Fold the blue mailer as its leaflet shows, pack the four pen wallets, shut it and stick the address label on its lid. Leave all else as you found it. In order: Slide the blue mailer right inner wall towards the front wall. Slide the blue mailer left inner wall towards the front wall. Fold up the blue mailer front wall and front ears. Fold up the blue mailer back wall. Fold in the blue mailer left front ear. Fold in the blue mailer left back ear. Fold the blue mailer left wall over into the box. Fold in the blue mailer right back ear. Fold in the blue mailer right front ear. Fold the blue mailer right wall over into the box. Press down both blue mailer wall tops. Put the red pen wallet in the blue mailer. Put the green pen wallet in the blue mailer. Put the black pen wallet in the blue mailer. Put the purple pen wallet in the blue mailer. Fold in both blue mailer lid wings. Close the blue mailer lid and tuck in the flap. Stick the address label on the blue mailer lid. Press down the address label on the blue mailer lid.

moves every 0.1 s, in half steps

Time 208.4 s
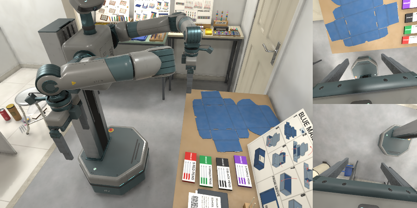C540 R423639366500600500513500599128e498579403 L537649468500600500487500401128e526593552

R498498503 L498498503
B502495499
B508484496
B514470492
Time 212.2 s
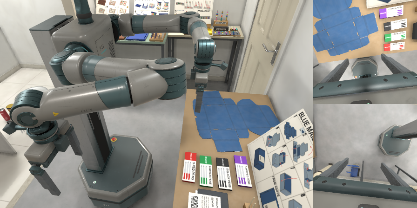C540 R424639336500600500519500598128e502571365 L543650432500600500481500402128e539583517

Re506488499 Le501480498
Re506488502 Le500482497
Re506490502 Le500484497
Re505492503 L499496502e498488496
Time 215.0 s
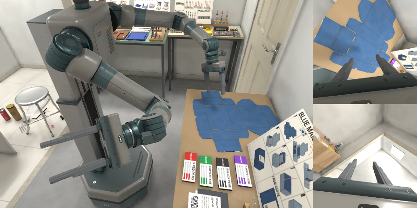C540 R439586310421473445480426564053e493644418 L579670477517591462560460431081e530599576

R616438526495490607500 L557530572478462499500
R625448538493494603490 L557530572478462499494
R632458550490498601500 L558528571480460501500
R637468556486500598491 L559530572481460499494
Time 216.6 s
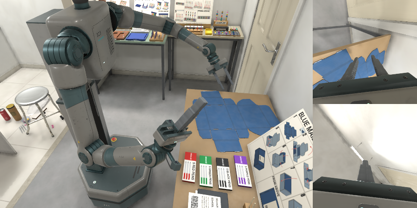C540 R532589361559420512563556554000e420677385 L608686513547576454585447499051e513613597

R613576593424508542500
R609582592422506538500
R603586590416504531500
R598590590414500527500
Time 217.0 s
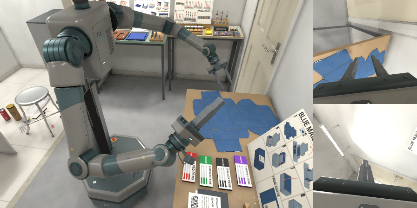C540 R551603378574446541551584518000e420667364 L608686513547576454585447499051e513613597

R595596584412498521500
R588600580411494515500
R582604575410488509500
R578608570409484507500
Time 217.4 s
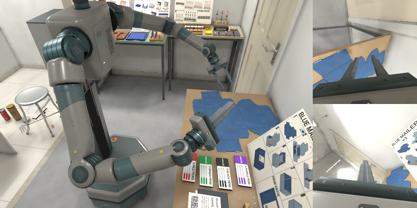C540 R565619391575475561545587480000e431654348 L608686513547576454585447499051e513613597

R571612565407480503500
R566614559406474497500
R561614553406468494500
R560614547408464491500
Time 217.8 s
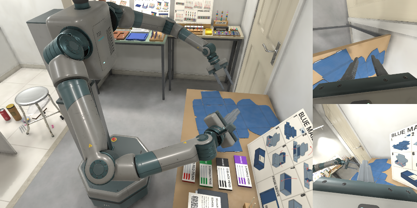C540 R578641404563515576555560442000e449642343 L608686513547576454585447499051e513613597

R556614545409460489500
R553614540412454486500
R549612535413450485500
R546612528413446485500
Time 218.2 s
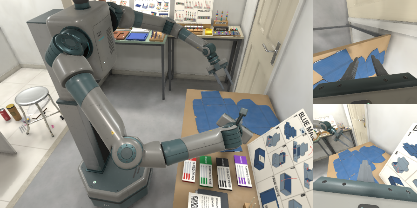C540 R587659410547546575574527438000e470632349 L608686513547576454585447499051e513613597

R545610522414442483500
R544606517415440481500
R541598512420438482500
R539588508426440484500
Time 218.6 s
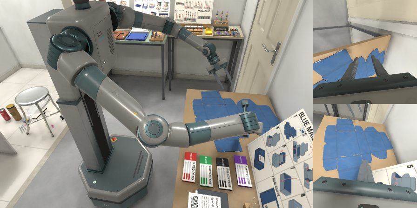C540 R596681414528578556594488469000e490623363 L608686513547576454585447499051e513612597

R532574503436448486500
R526558501448456487500
R516534499464472492500
hold
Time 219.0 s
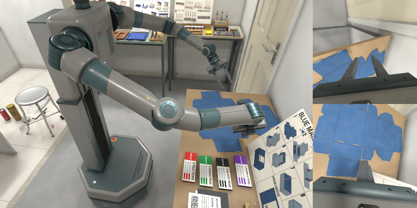C540 R601690415522590538597477498000e501617377 L608686514547576454585447499051e513612597

R500502497 L497496498
hold
hold
hold
hold
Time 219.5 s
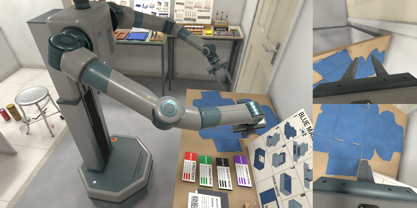C540 R601690414522590537597476499000e502616378 L608686513547576454585447499051e513612597

R494496501 L497496498
L495494497
hold
hold
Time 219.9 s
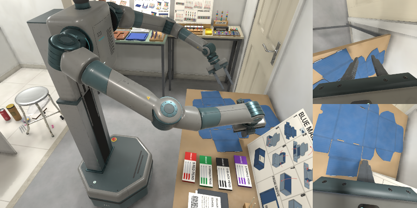C540 R601690415522590537597476499000e501617378 L608686513547576454585447499051e513612597

R496498499
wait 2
R498526499501500498500 L498526499
R501550498 L501552498
R501560498 L500562497
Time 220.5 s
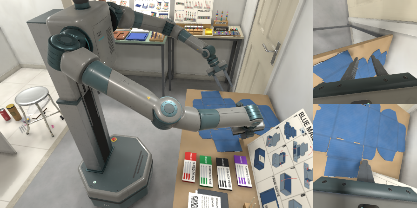C540 R601694414523590537597476499000e502618380 L608690513546576454585447499051e513614596

R500546497 L498548499
R493526500 L488526499
R484510498 L478508499
R463500503500502500500 L462500502501502498500
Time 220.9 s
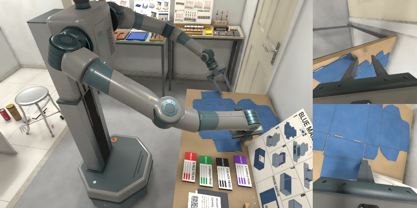C540 R601700414523590537597476499000e502620383 L607696513547575454585447499051e512617595

R439500506500504500500 L450500504501504498500
R420500512500506500500 L443500508500506500500
R404502515502508501500 L431500510502508501500
R391500518502508501500e422538420 L424502510502508501500
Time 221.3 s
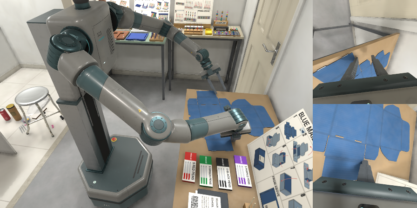C540 R587700416525590536597475495000e492625368 L597696515546575453584446496051e508617601

R384502518502508501500 L420500512502510501500
R381500519502508501500 L417502512499510502500
R381502519502510501500 L417502512499510502500
R382500521502510501500 L417500512499510502500e468486538
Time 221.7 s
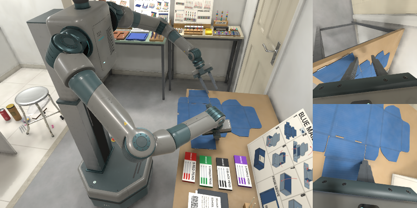C540 R570700419527590534596475490000e477630355 L585696516544575450584446492051e501616608

R383502520502510501500 L417502512502510501500e469484537
R383502520502508501500 L417500512502510501500
R384502518500508503500 L416500511502510501500
R388500519500508503500 L419500514499510502500
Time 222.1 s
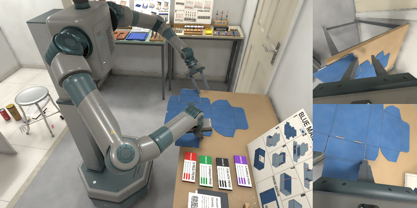C540 R551700422529590533595475484000e465633346 L572696518540575448583446487051e495614615

R414500515 L434500510
R446500511 L454498506500504500500
R478494504502500501500 L476494503502502501500
R502484501 L484484501500502497500
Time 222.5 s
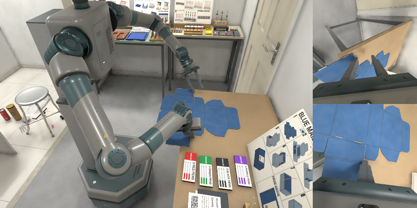C540 R539700424529590533595475482000e458635343 L562696520539575447583446485051e490612619

R534464500504500501500 L464464502490506486500
R564450504507498500500 L436446504483510473500
R576456510510498500500 L418452505480512469500
R573472518513496499500 L416466504483512473500e423496543
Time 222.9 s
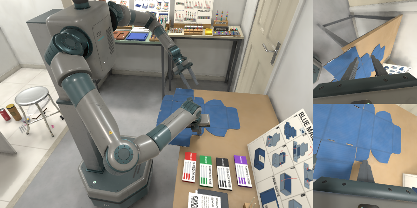C540 R550694425529589537595477482000e464632344 L552689521546565439574434486051e480611626

R571486521516496499500 L420482502485510477500e430504533
R565494519514498498500 L431488500488508482500e437510524
R553498518513498499500 L440494499490508486500e438520518
R544500517511498498500 L447496499492506487500e437528512
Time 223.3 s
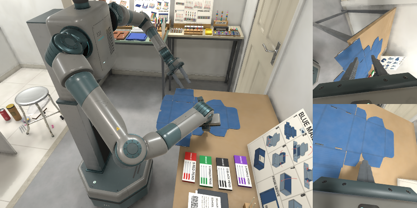C540 R560693428528585544596478482000e471632350 L541687521549555433566426487051e468612631

R543500516511498498500 L450498501494506488500e434532510
R541500515510498497500 L450498501494506488500e433532508
R544498517511498498500 L449496503494506488500e429530506
R550500519513498499500 L442496503490506486500
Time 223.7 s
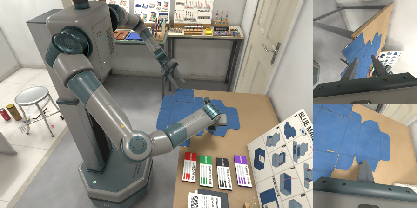C540 R568693432528582550596479482000e475633354 L532687521550549429560421487051e456617632

R558500522514498498500 L434496502492506484500
R561502524516498499500 L430498505490506483500
R575500529518498498500 L417502502490508480500
R595500536523496499500 L402506499486512475500
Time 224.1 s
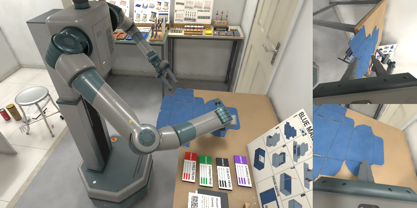C540 R580694436526576559596481482000e482634363 L520687522551540424550414489051e441621633

R598500535524496497500 L404514493487512474500
R587500533520496497500 L423522487489510475500e444528485
R572502527517498497500 L441528483489510477500e474528484
R563502522514498498500 L449534476491510479500e496532482
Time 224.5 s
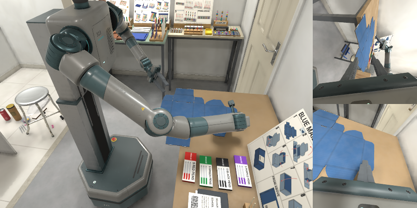C540 R595694442525568569597483482000e494631381 L507691519551526418536407493051e428626631

R538514515 L447552465489512475500e510550473
R517522507 L447564457490514473500e523562465
R503530500 L460550467492512480500e524548470
R498528499 L478524479e516524484
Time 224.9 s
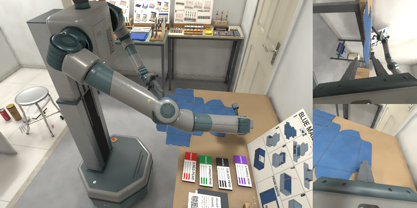C540 R599698444525566571597483482000e501628393 L499700513548514414523403496051e430635625

R496520499 Le511506495
hold
R496506499500500500500 L497500500500500500500
hold
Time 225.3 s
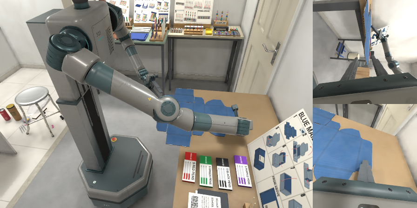C540 R599699444525565571597482482000e502628395 L499701513548514413522403496051e431636625

hold
hold
hold
L502498494
L514496470e520514490
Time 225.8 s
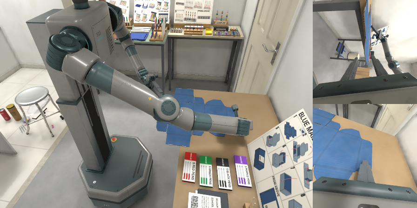C540 R600699444525565572597483482000e502627396 L499701513548514413522403497051e431636625

L526496443e537528479
L536494422e546540469
L539494415e548546463
L537494413503500500500e548546460
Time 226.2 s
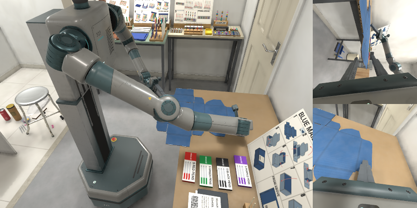C540 R600699444525565572597483482000e502627396 L504700502548514413522403497051e437642620

L536494418e545544458
L523496443
L511498471500502500460
L501500491500502500460
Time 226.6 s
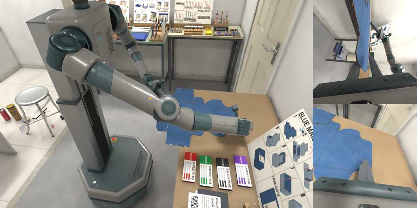C540 R600699444525565572597483482000e502627396 L509700491548514413522402496031e443648615

L500498497500500500469
hold
L498496499502500504500
L503482500505500521500
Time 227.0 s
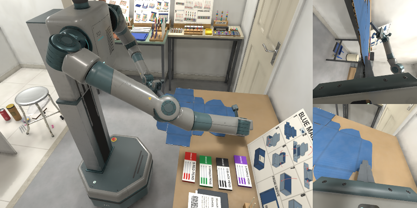C540 R600699444525565572597483482000e502627396 L509700491548514413522402496003e443648615

L508464499508500540500
L515442496512500555500
L522428493514500564500
R493506500 L533414489514500566500
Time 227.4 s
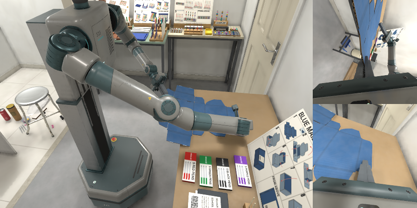C540 R600699444526565571597482481000e502627396 L512690491539535415552416490003e442644618

L543408489513500568500e565500488
L558404485512498565500e610494480
L569406483512498565500e640490469
L583414480514498564500e649498449
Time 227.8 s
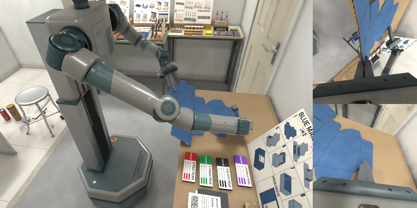C540 R600699444526565571597482481000e502627396 L521674489521553418581444484003e457643616

L593422480512498563500e654498433
L602432477512498563500e657492418
L613442475514498564500e662482404
L623456472514498566500
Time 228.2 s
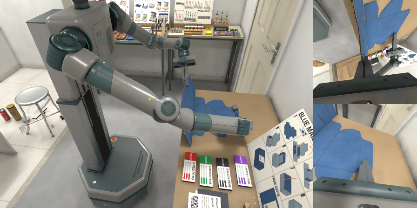C540 R600699444526565571597482482000e502628395 L538663486498563423596480481003e484641604

L629472471514498566500
L626492472512498563500
L616508475512496555500
L604520478511496547500
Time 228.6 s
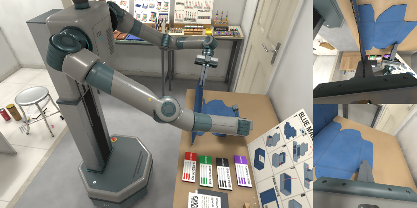C540 R600699444526565571597482482000e502628395 L557661482475564427597515480003e508636583

L590528481508496540500
L573530483506496529500
L550524489504496518500
L518510496
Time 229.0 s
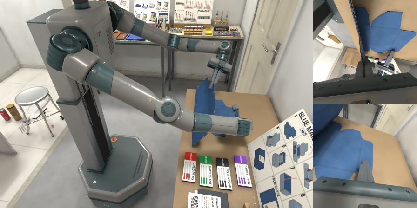C540 R600699444525565572597482482000e502628395 L571666479461560430591538481003e520630566

L480488503
L443472511
L412466516
R488494489 L392472521
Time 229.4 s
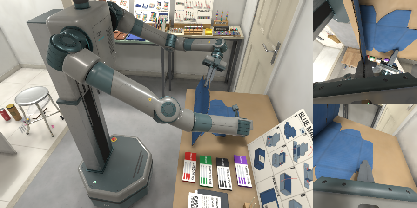C540 R600699444525565572597482482000e502628395 L562662481463560429592536483003e517632573

R478472462 L382486524e437534575
R465448438500500503500 L379504525e433534570
R451432428504500505500 L379520522
R436436435509500511514 L380540520
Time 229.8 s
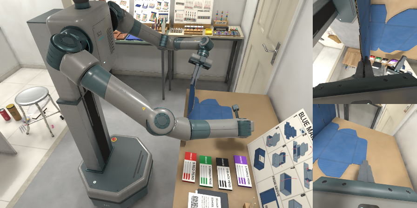C540 R594691434524565572597484481000e495630381 L542661485464560429592535484003e505637587

R421450446515500520508 L387566520
R412460455520500527514 L402592516
R406466460522500531500 L434614510
R401472464523500533524 L466618503
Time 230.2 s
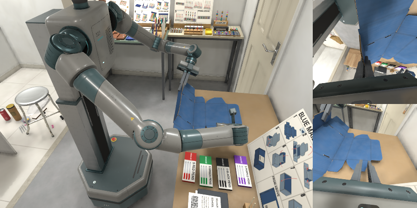C540 R581685427517561577598499480020e486632367 L528673488463560429591537483003e493643594

R395464465524500535500 L490596500
R388462467524500535515 L506588499
R390462466524500535500 L518580496
R405474482522500531514 L522570493502500501500
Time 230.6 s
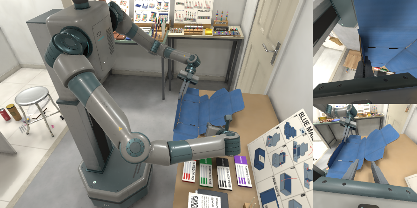C540 R563679420506553585596521480049e475634355 L528689487462560429591537483003e489648592

R440500519 L518552496
R473524559510498510500 L508534499
R492540583 L503518502
R501544589 L500510503501500496500
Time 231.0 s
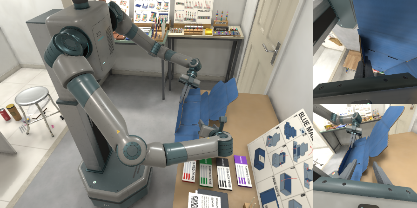C540 R556682429501547588593531482063e471638356 L530696487462560429591537483003e490650588

R501548589 L498504503496500488500
R502546587 L495498504495500477500
R499546588 L489490505493500465500
R500540576 L487482505491500457500
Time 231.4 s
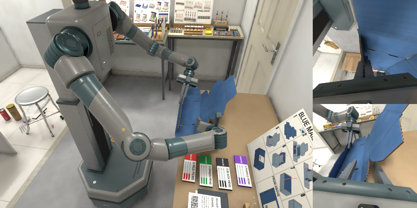C540 R556690442501547588593531483063e474643364 L530696487469562428595526482003e486650592

R498526550 L484478506490500449500
R499508522498500499460 L482478504489500443500
R498500503498500499460 L480486503487500442500
R497496500498500499460 L482490502489500443500
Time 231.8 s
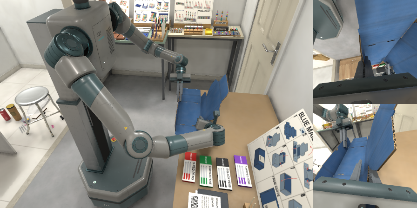C540 R556693448501547588594531483024e475645368 L527693488493564423598489482003e476649601

R497498498500502500477 L483496503489500443500e427508534
L487496501490500451500
R497500500500500500500 L492498501493500468500
hold
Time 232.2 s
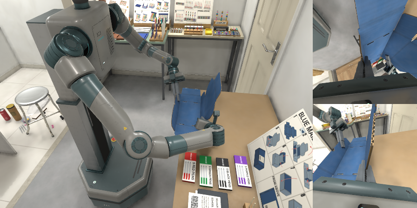C540 R556693448501547588593531482002e474646368 L525693488509560421591463482003e464650607

hold
hold
hold
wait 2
L498498499500500500529
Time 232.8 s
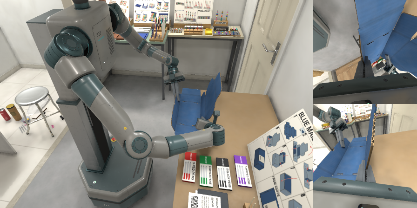C540 R556693448501548588593531482002e474645368 L525693488509560420591463482003e464650607

hold
hold
hold
L502502511505496496500
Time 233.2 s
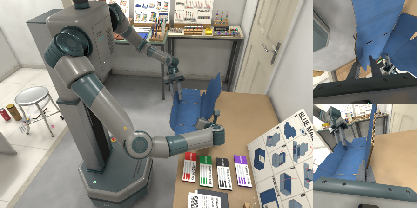C540 R556693448501548588593531482002e474645368 L525693488509560420591463482032e464650607

L514508539517492490500
L525514569529486486500
L532518586536482484500
L534518593539480483500
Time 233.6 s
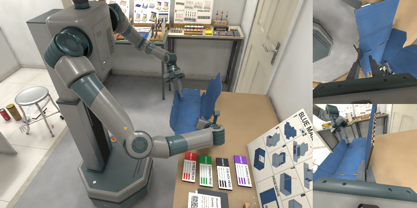C540 R556693448501548588593531482002e474645368 L529696500520571432590459483032e462647611

L535518596540480482500
L537512583536484484500
L544500549527488490500
L551488514518492496500
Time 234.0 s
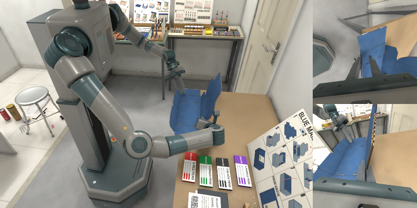C540 R556693448501548588593531482002e474645368 L536697512531580450588455483032e461644614

L552480485510496503500
L543476467504498505500
R496498499 L531474453497502508500
L518474444489506509500
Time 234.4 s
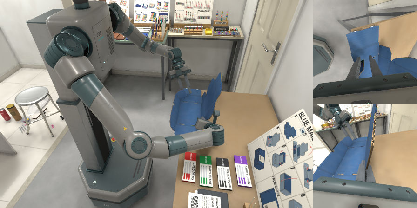C540 R556693448502547588593531481002e474646368 L543694507529582451589459482032e470646607

L507474439482508512500
L496476436479510512500
L484482437476510513500
L471490440476510513500
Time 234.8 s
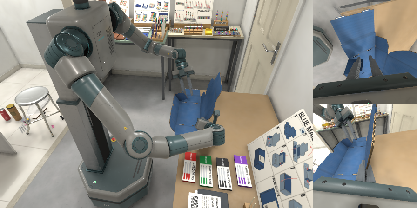C540 R556693448501548588593531482002e474645368 L543691496520577440591463482032e476648602

L460502449476510513500
L458508463477510511500
L467508477481508509500
L482506504481506509500
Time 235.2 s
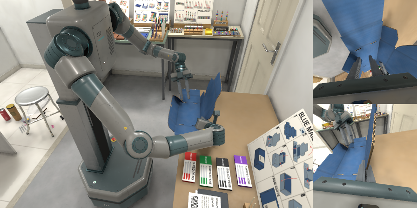C540 R556693448500548588593531483002e475645368 L537692490511570429592467482031e473651601

L496506547481506516500e483484527
L511506584479508522505e485472538
L527504600480508525500e498472530
L544502593484506526504
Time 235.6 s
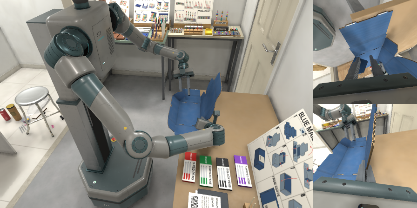C540 R556693448501548588593531482002e474645368 L539693504500562421595476481041e470647606

L570502574493502527500
L590502557501500530500
L603500541505500531500
L607500525507500532503
